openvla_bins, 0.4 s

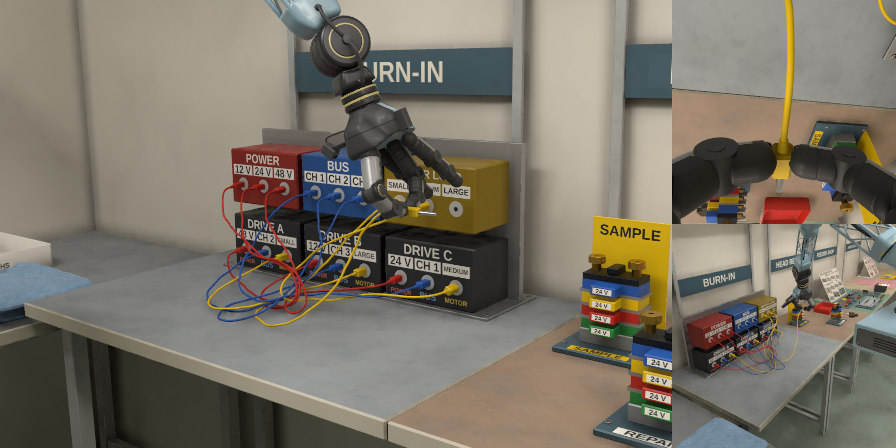R 112 -18 1355, 38 92 5, 55 -27 79, 7, tips 0 -17 157, 30 125 157, 0 13 159, -30 126 156. Camera 1330, -3 -98 -20

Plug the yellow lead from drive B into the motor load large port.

133 119 143 125 70 115 0 128 128 128 128 128 128 128 128 128 128 128 128
